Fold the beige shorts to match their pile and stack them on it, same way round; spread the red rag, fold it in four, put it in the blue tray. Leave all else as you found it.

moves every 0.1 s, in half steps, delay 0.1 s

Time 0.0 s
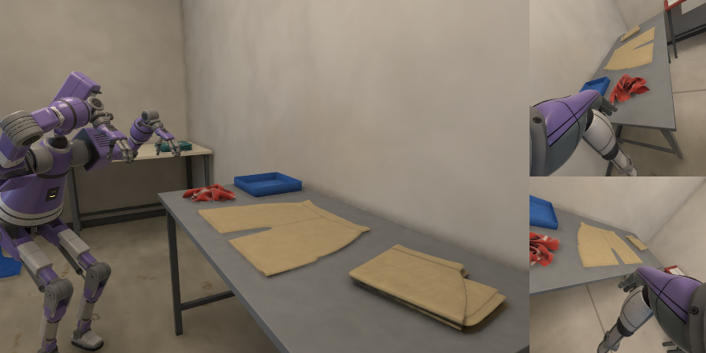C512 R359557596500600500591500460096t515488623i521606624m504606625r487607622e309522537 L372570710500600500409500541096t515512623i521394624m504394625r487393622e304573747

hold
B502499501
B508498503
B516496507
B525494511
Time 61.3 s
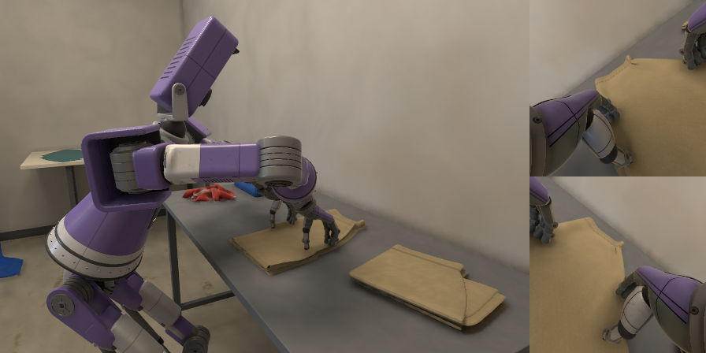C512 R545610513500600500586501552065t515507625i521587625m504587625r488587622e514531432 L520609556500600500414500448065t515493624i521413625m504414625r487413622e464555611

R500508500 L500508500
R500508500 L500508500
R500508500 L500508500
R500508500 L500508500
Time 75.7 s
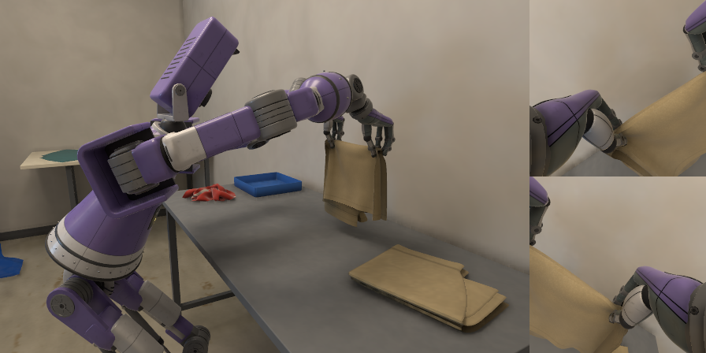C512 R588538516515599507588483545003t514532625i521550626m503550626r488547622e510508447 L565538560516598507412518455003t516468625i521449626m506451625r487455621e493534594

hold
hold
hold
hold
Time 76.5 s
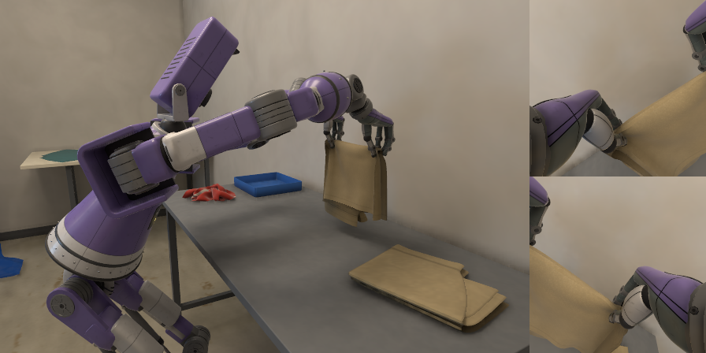C512 R588538516515599507588483545003t514532625i521550626m503550626r488547622e510508447 L565538560516598507412518455003t516468625i521449626m506451625r487455621e493534594

hold
hold
hold
hold
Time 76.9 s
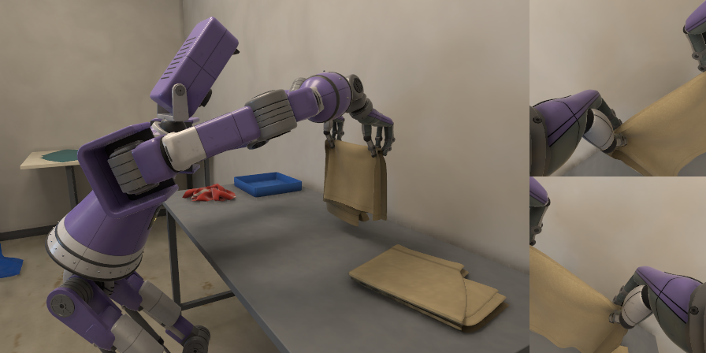C512 R588538516515599507588483545003t514532625i521550626m503550626r488547622e510508447 L565538560516598507412518455003t516468625i521449626m506451625r487455621e493534594

hold
hold
hold
hold
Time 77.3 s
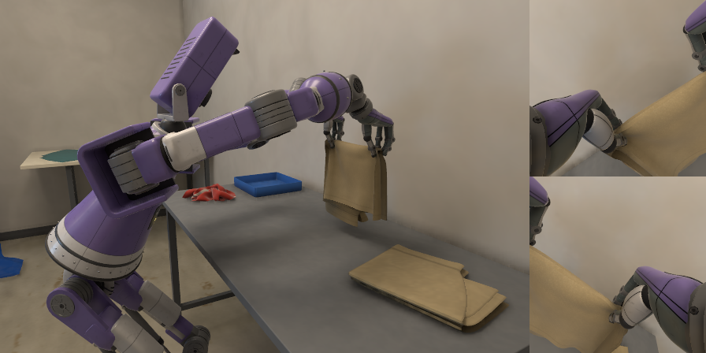C512 R588538516515599507588483545003t514532625i521550626m503550626r488547622e510508447 L565538560516598507412518455003t516468625i521449626m506451625r487455621e493534594

hold
hold
hold
hold
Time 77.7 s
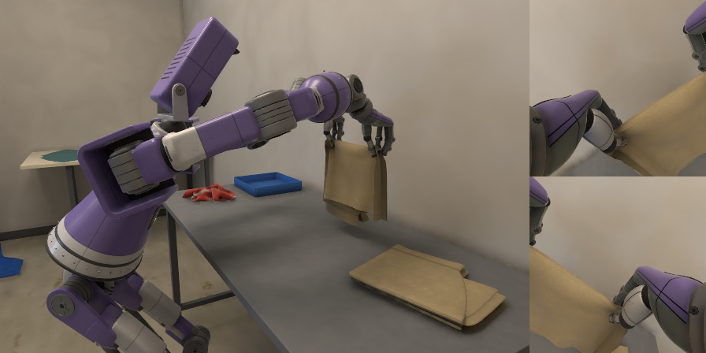C512 R588538516515599507588483545003t514532625i521550626m503550626r488547622e510508447 L565538560516598507412518455003t516468625i521449626m506451625r487455621e493534594

hold
hold
B500498501
B501496503
L500498500 B503492505
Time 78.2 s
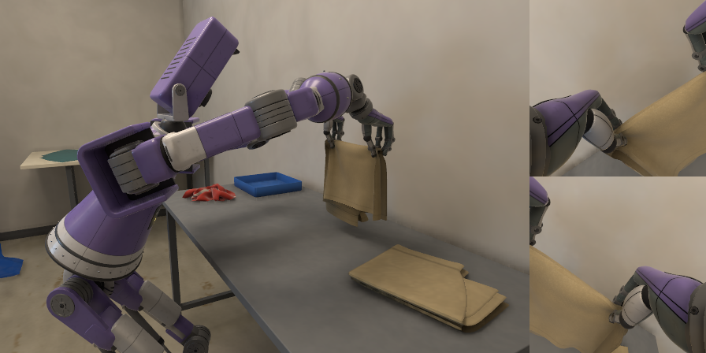C512 R588538516515599507588483545003t514532625i521550626m503550626r488547622e510508446 L565538560516598507412518455003t516468625i521449626m506451625r487455621e493534594

B504488507
B505485509
B505482511
R499498498 B506479513
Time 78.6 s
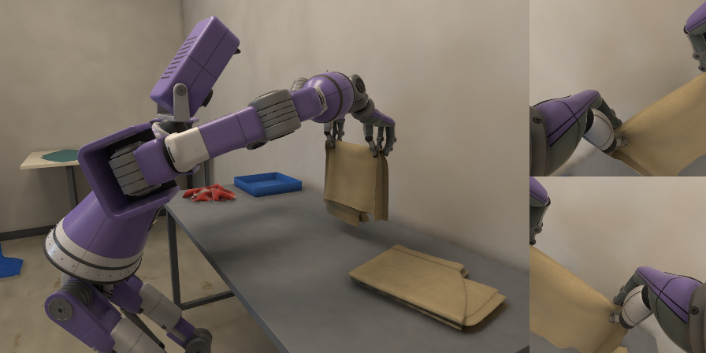C512 R589538515515599507587483547003t514532625i521550626m503550626r488547622e512508444 L565538558516598508413518453003t516468625i521449626m506451625r487455621e493534591

B507476515
B508474516
B509471518
B510469519
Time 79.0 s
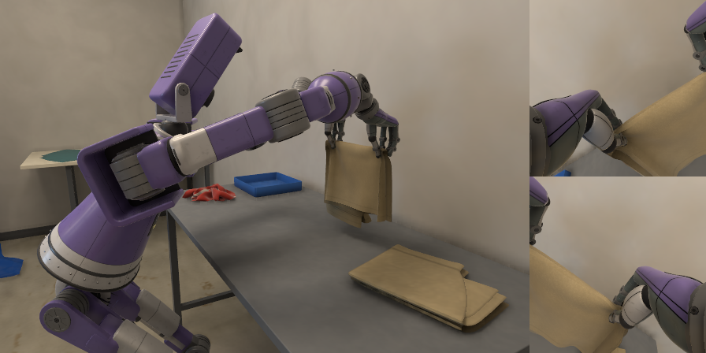C512 R590538513515599508585483550003t514532625i521550626m503550626r488547622e517508438 L565538555516598508415518450003t515468625i521449626m506451625r487455621e491534585

B511466521
B511464522
B511463523
Rt506545476 B512461524
